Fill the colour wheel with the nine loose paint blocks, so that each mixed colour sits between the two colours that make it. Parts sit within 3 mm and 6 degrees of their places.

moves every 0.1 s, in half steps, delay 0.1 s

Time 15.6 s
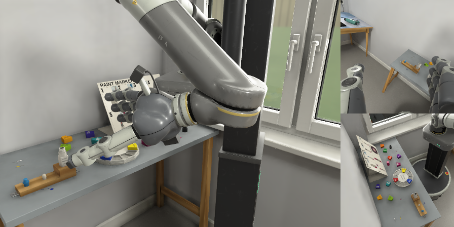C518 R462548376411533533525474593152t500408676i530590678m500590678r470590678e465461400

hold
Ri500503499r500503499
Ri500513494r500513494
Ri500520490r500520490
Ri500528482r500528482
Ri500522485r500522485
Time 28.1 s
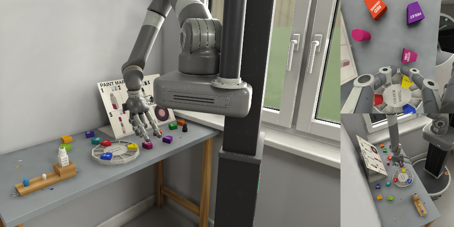C518 R464614534508600501559497419019t500480676i530624657m500522678r470624657e502456545

R517492494499504497500
R518496492498504499500
R521500491498504499500
R522502490499504497500
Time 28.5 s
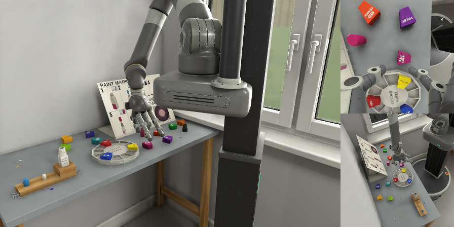C518 R468613533509600500556495417055t500460676i530624657m500538678r470624657e504455544

R519504490499504497500
R516506493499504497500
R512506495498504499500
R512508495498502499500
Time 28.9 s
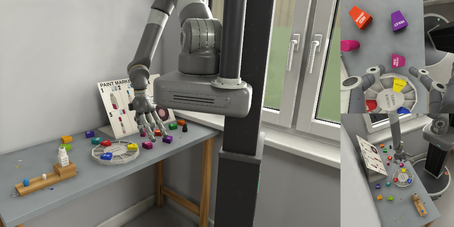C518 R472613531510599500553494416057t500459676i530624657m500539678r470624657e504455544

R509508496499502497500
R504504498
hold
hold
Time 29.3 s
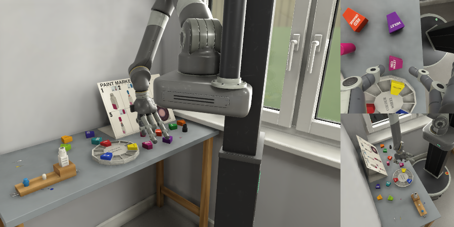C518 R474615531511599499552493415057t500459676i530624657m500539678r470624657e504456545

R502514501t500501500m500499500e501516510
R502530501t500504500i500498502m500494499r500498502
R502536501t500503500i500501500m500496500r500500499
R500534500i500499500m500495499r500499500
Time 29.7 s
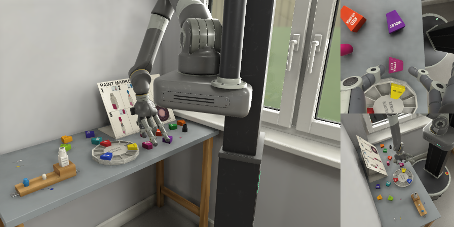C518 R474619531512599499552493415053t500460676i530624658m500536678r470624657e503459546

R500528500t500507499i500497502m500491498r500497502
R500520500t500502500i500501499m500498500r500503497
R501510498t500505499i500502498m500494499r500504497
Rt500504500i500506494m500498501r500507494
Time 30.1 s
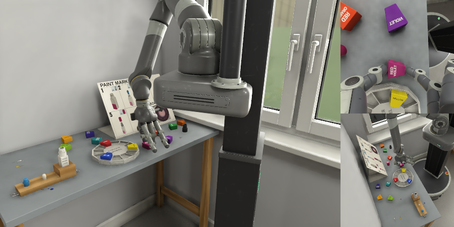C518 R474625531512599499552493415043t500464676i530620661m500530677r470619662e500465549

R500500500m500497501
Rt500499501m500502501
Rt500502500i500504496m500495499r500500499
Rt500506499i500501500m500489497r500496504
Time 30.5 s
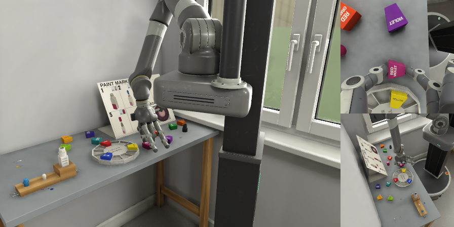C518 R474625531511599499552493415040t500466676i530619662m500529678r470624658e500465549

Rt500509498i500496503m500486496r500493506
R500496500i500494505r500492506
R500474500t500511497i500492506m500486496r500492506
R494450499499498502500i500492506r500492506
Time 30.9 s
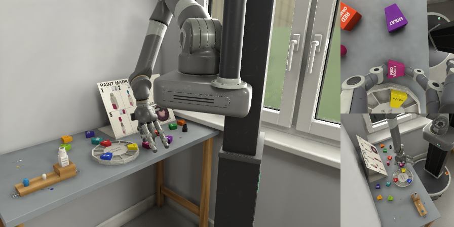C518 R474622531511599499552493415037t500467676i530614666m500527677r470615664e501463548

R467440493502486504500i500493505r500492505e506450473
R439444486503474506500i500495503r500492505
R415458479505466507500r500492505
R402472478507460508500r500492505
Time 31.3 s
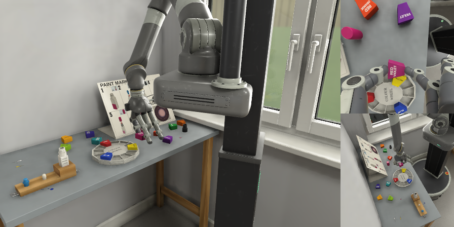C518 R465611529508600502564497423036t500467676i530607671m500527677r470607670e501454543

R396486477506458506500i500496502r500492505
R396494477502456501500e439516486
R397502478500458496500i500495503r500496502e440532493
R403508481498462492500i500495502e437540493
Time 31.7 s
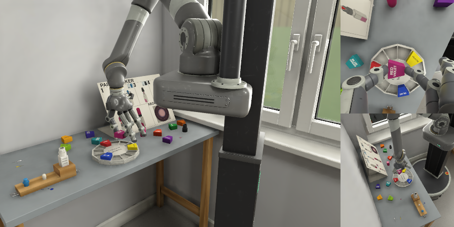C518 R439609523504600507587499451036t500467676i530603673m500527678r470599675e484456538

R416516481498468492500e439546494
R430522485497472494500i500497501r500498500
R453528489498480496500i500496502
R471528495501488498500i500496502r500498501
